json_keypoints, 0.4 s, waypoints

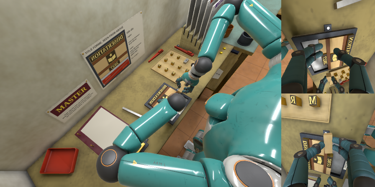R 349 -113 66, 24 1 -97, -96 -12 -24, 15, tips 0 -16 144, 12 16 146, -12 16 146. L 352 66 66, 28 -19 -94, 95 -11 30, 27, tips 0 23 145, 12 -22 146, -12 -22 146. Base. Camera 214 351 740, 39 -35 -85, -76 -64 -8
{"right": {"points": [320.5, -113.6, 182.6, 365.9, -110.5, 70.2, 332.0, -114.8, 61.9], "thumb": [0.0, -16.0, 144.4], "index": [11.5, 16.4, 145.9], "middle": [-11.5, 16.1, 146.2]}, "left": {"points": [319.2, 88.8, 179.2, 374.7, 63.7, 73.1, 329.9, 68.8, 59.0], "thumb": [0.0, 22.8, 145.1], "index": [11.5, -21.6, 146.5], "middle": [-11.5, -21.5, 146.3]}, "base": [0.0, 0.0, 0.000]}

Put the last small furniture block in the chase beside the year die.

{"right": {"points": [309.2, -77.0, 178.9, 343.8, -77.8, 63.5, 324.0, -77.8, 59.4], "thumb": [0.0, 11.9, 129.6], "index": [11.5, -5.6, 136.0], "middle": [-11.5, -6.9, 136.2]}, "left": {"points": [388.6, 136.3, 186.8, 433.3, 108.9, 76.3, 399.9, 140.5, 65.0], "thumb": [0.0, 22.3, 145.2], "index": [11.5, -21.6, 146.4], "middle": [-11.5, -21.6, 146.2]}, "base": [0.0, -0.1, 0.000]}
